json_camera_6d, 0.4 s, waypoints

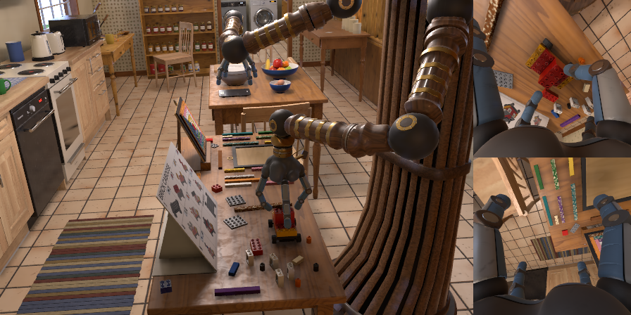R 4 -396 2262, 4 92 39, -83 25 -50, 195, tips 0 -110 179, 109 0 179, 0 109 179, -109 0 179. L 151 155 1470, 5 92 39, 100 -4 -2, 70, tips 0 45 179, 145 0 158, 0 -45 179, -144 0 159. Base. Camera 1598, -4 -92 -39
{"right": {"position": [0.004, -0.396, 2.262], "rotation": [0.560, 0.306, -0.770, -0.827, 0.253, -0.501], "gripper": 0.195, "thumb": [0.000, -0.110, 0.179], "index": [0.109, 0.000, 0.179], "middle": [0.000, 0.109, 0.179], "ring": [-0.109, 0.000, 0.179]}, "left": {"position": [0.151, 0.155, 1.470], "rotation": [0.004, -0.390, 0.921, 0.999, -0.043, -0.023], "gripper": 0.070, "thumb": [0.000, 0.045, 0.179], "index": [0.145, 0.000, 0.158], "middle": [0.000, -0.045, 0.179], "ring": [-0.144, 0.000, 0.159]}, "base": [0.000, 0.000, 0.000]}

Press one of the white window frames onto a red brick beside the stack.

{"right": {"position": [0.003, -0.396, 2.262], "rotation": [0.572, 0.299, -0.764, -0.819, 0.260, -0.512], "gripper": 0.195, "thumb": [0.000, -0.110, 0.179], "index": [0.109, 0.000, 0.179], "middle": [0.000, 0.109, 0.179], "ring": [-0.109, 0.000, 0.179]}, "left": {"position": [0.108, 0.159, 1.412], "rotation": [-0.094, -0.382, 0.919, 0.994, -0.081, 0.068], "gripper": 0.035, "thumb": [0.000, 0.026, 0.179], "index": [0.146, 0.000, 0.157], "middle": [0.000, -0.025, 0.179], "ring": [-0.146, 0.000, 0.158]}, "base": [0.000, 0.000, 0.000]}
